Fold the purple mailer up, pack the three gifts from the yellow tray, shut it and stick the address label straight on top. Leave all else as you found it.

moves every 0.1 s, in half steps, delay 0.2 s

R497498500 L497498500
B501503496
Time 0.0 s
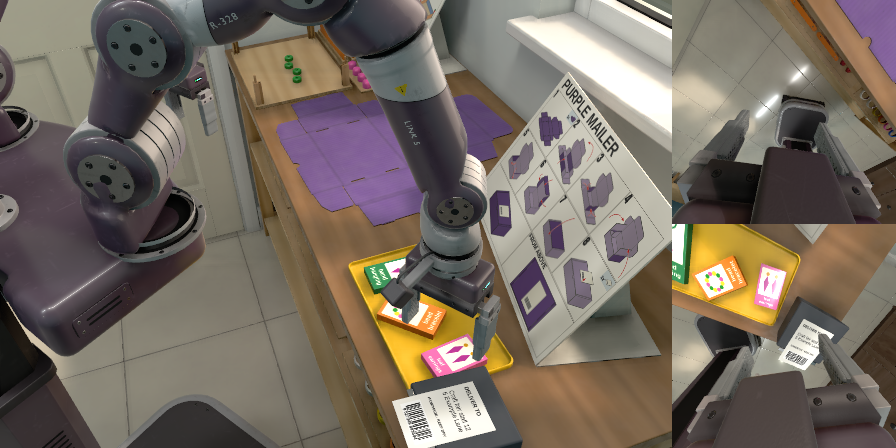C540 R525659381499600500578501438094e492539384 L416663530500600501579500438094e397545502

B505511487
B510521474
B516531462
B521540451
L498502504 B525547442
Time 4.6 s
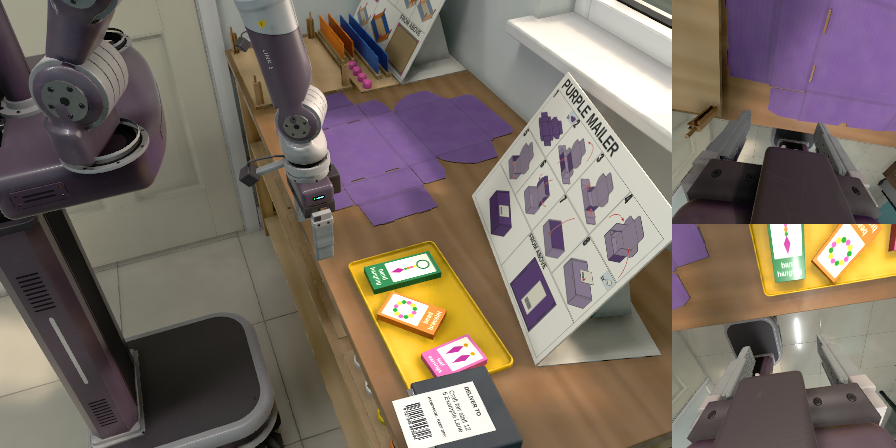C540 R481667444498600502533502406090e460543440 L460674576502600494536494407090e433553565

R519508632 L499520496
R519506632506498500500 L499520496
R516508632 L502520496
R513516624506498500500 L502520496
R512526611 L499518496
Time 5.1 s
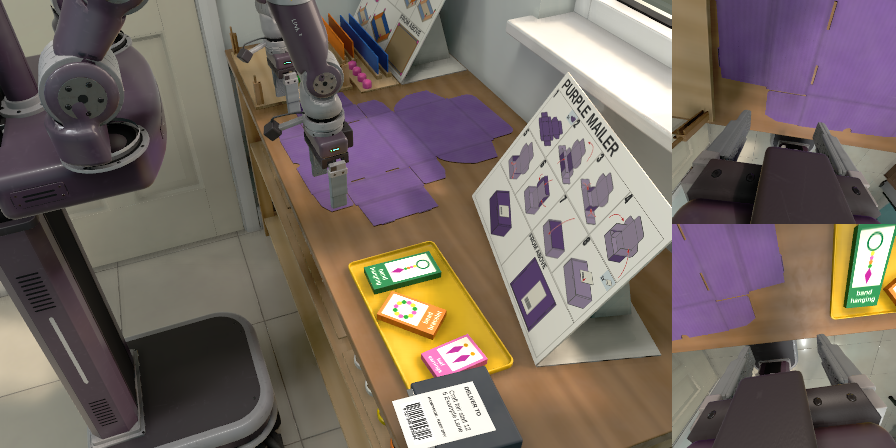C540 R486670480498600503535504406090e462547464 L461680575502600494536494407090e435558565

R508542585504498499500 L499518493
R502560555 L500518494
R499560531 L499514496
R498546515 L499508496
R497526506 L500502497
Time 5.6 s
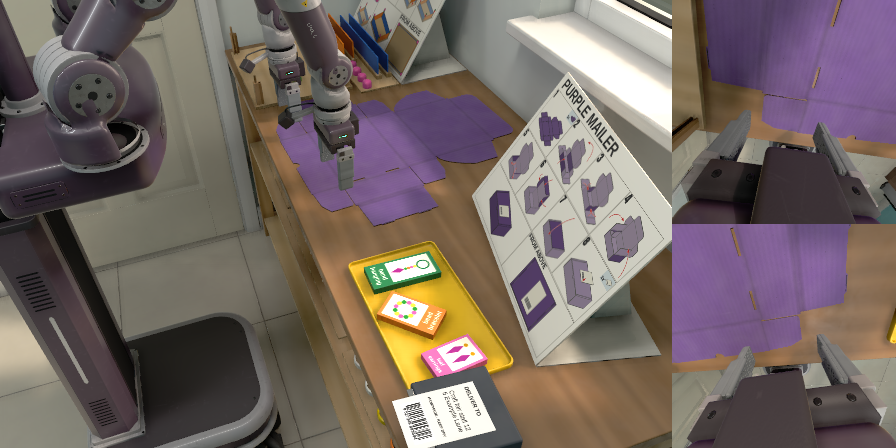C540 R488680502498600504536505407090e463560481 L461685575502600494536494407090e437563566

hold
L499498499
hold
hold
hold
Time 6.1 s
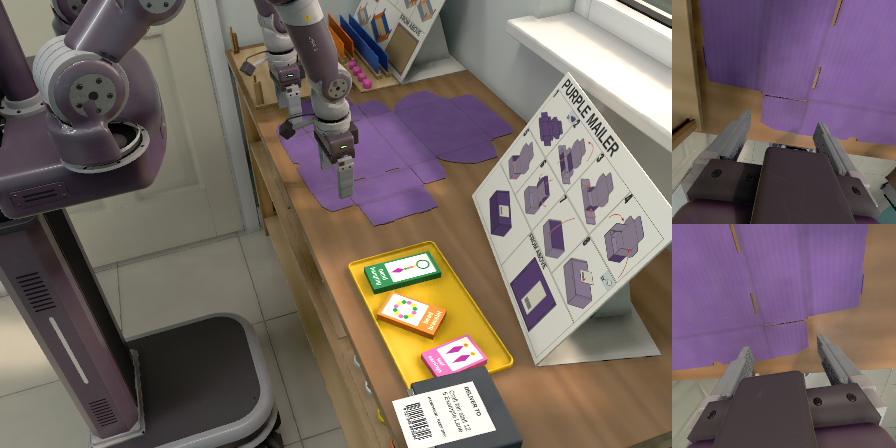C540 R487687504498600505536506407090e464566483 L461687574502600494536494407090e438564566

hold
L497496497
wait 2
R496512496 L499514496
R492528494503500500500 L499530496
R493536495 L500536497
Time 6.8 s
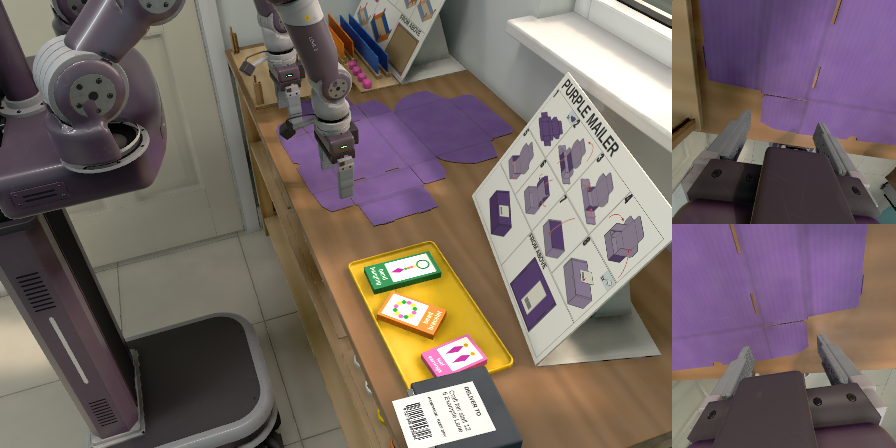C540 R487687504498600505536506407090e464566483 L461686574502600494536494407090e438564566

R496536498 L499534499
R497530500 L497528497
R499520499 L499520499
R499512499 L499512499
R499506499 L497510500
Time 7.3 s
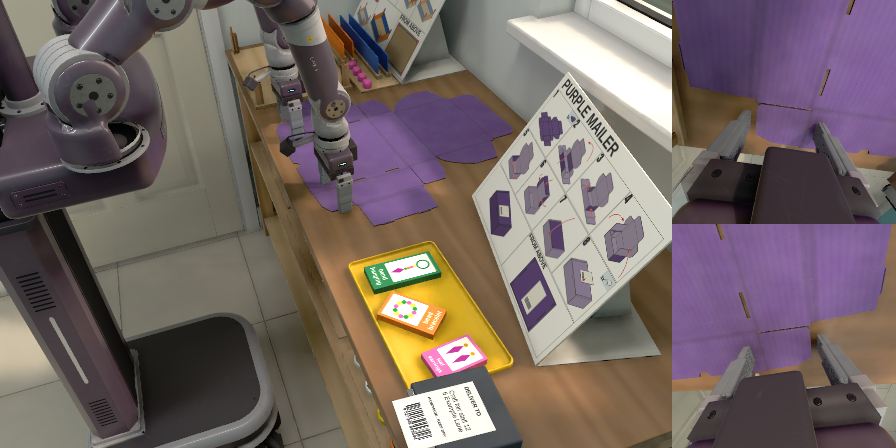C540 R486696504498600506536507407090e466573484 L461695574502600494536494407090e440572566

hold
hold
hold
R496502501 L499504499
R494500505 L499500496
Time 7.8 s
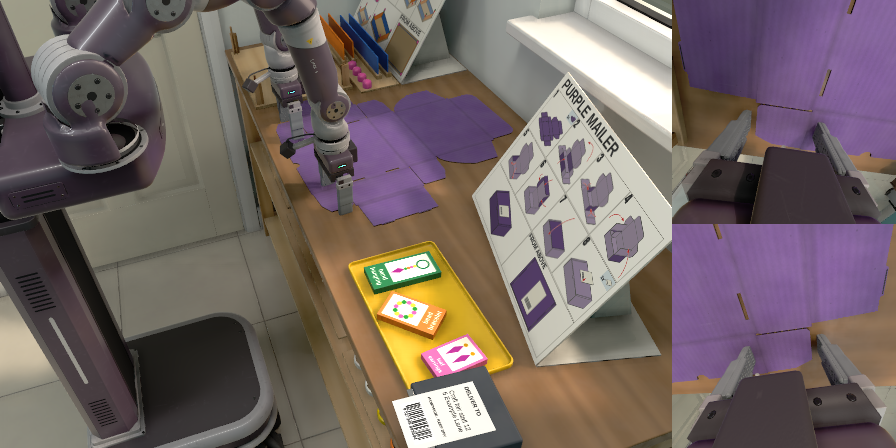C540 R486697503498600506536506407089e466574485 L461696574502600496536496407090e441573566

R492500512 L502498490
R491498517 L504496483
R491498511 L504496483
R493498501 L503496486
R486496491501502501500 L498496480
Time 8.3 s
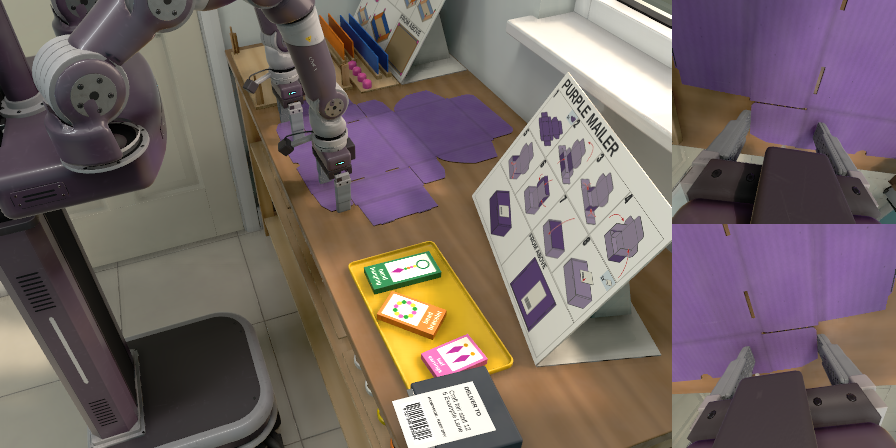C540 R485697506498600505536506407091e465574486 L462696572502600495536495407092e441572565

R478496479501502504500 L493496474499502501500
R470496470501502507500 L485494463497502503500
R466496463501504507500 L479494454496504504500
R465496459500504506500 L477496448494506505500
R466498460500502506500 L477496448494504505500
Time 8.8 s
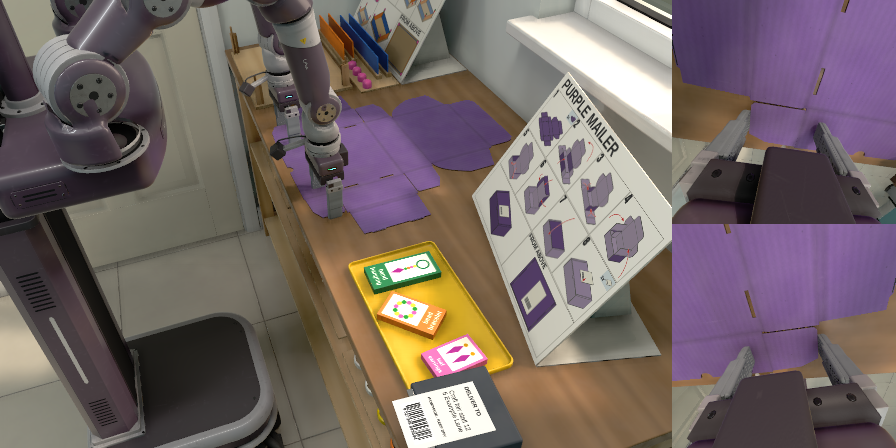C540 R480696499496600504534506406092e465573484 L459695566500600495535495406092e442571562

R472498469501502507500 L481498455496504504500
R478498479 L486498464496502504500
R486498491 L492498477
R493498501 L498498486
R495498507503500503500
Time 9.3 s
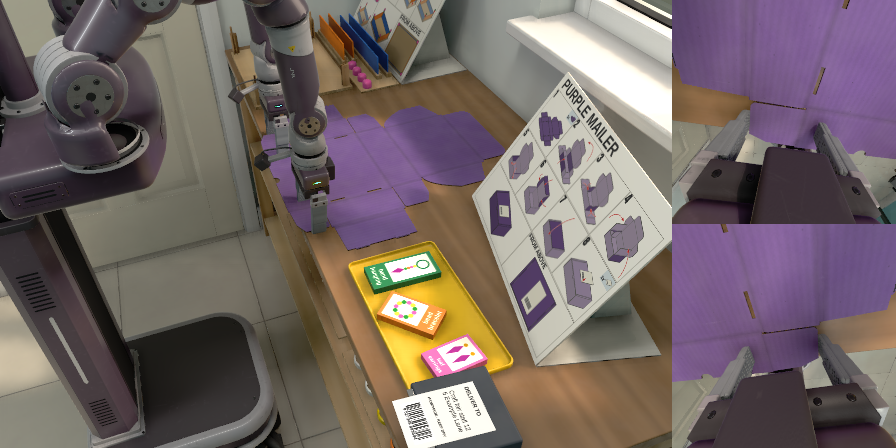C540 R474696490493600503531505405092e465571479 L454695557496600494532496405093e443570556

hold
hold
R499496501 L503494497
R500494497 L501490501497500500497
R506480500503500500500 L500476503494496500500
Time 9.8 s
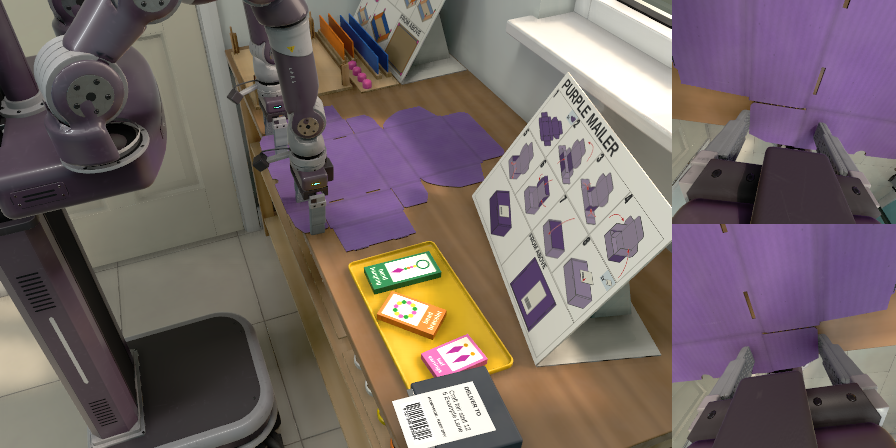C540 R473696489492600503531505405092e465570479 L453695556495600494532496405092e443570555

R511464509 L500462500492488500496
R523466533500500497500 L500462492484468501500
R537478558499500493500 L504472483479450503495
R548486576499500490500 L508480479476440503500
R552492583499500490500 L508486476474434502500
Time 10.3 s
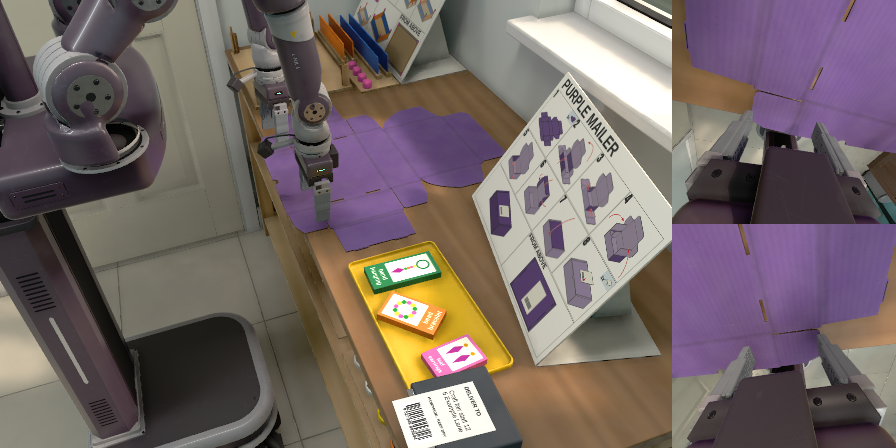C540 R477690494494600503531505405090e464566479 L454688555497599485548488413081e439565557

R553494584499500490500 L503490470477432502500
R552496580500500492500 L499496466482432501500
R544510568502500490500 L497502464486430499500
R533526554500500492500 L495504462490428501500
R519536529 L493506463491428502500
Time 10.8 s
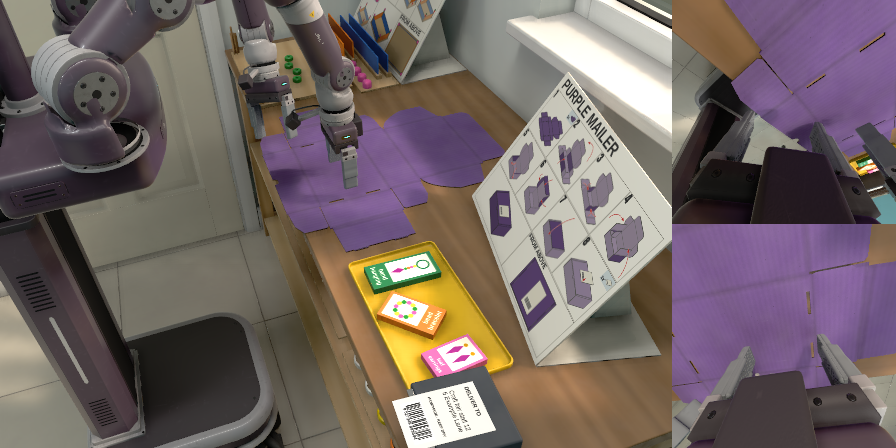C540 R492689516502600502531501405090e463571490 L455686548511594467589476461081e434564560

R505540509 L493510466492432500500
R500532500 L497520476492444497500
R499520499e503512500 L499528487493458495500e486534485
R499520499 L501530499496472496500
L504526504499484496500
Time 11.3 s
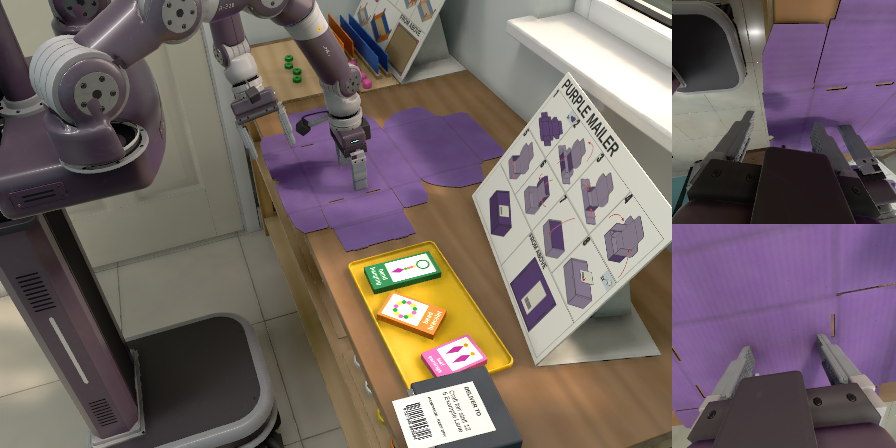C540 R495697522505600502531500405090e464581494 L454690540531591472595474520081e425568552

L504514504
R497520497501500499500
hold
hold
hold
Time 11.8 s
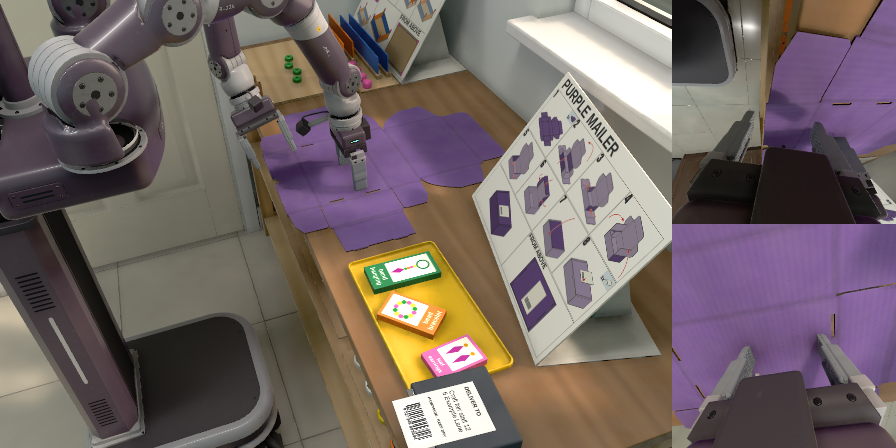C540 R495697522505600502531500405090e464582494 L455694540536590474591472530081e424574552

hold
hold
L503500500
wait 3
R499522499 L506500503
L513500505
R499524499 L517500506
